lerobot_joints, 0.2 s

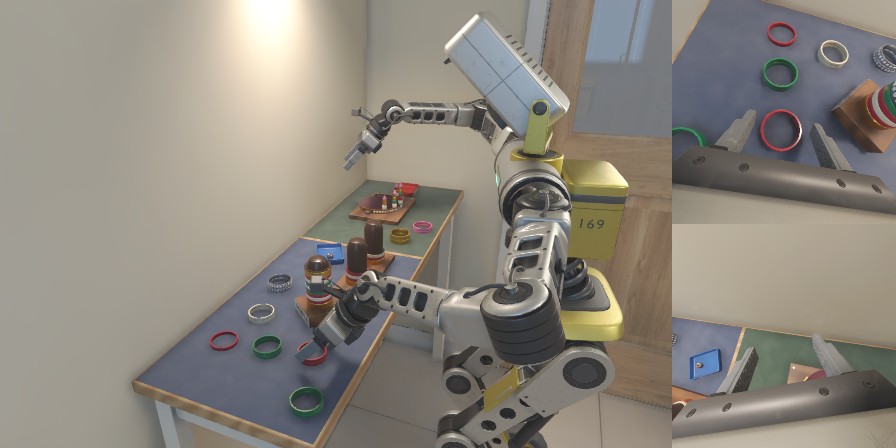R joints 114 76 -106 101 -94 55 15, 540 -379 195, 65 13 -74, 21 -98 1, 76. L joints 88 83 -109 125 43 -41 -127, 451 315 36, 66 -12 -74, -18 -98 0, 76. Torso joints 336. Base. Camera 190 1043 640, 24 -88 -41, -97 -25 -3
{"right_j1.pos": 113.5, "right_j2.pos": 76.2, "right_j3.pos": -106.2, "right_j4.pos": 100.9, "right_j5.pos": -93.7, "right_j6.pos": 54.8, "right_j7.pos": 15.1, "right_grip.pos": 69, "left_j1.pos": 87.6, "left_j2.pos": 83.3, "left_j3.pos": -109.1, "left_j4.pos": 125.2, "left_j5.pos": 42.8, "left_j6.pos": -41.3, "left_j7.pos": -126.8, "left_grip.pos": 69, "t1.pos": 336.0, "forward.pos": 0.0, "left.pos": 0.0, "turn_left.pos": 0.0}

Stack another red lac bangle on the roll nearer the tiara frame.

{"right_j1.pos": 113.5, "right_j2.pos": 76.2, "right_j3.pos": -106.2, "right_j4.pos": 100.9, "right_j5.pos": -93.7, "right_j6.pos": 54.8, "right_j7.pos": 15.1, "right_grip.pos": 69, "left_j1.pos": 86.2, "left_j2.pos": 82.7, "left_j3.pos": -109.6, "left_j4.pos": 124.5, "left_j5.pos": 40.5, "left_j6.pos": -40.2, "left_j7.pos": -125.1, "left_grip.pos": 69, "t1.pos": 336.0, "forward.pos": -0.2, "left.pos": 0.0, "turn_left.pos": 0.0}
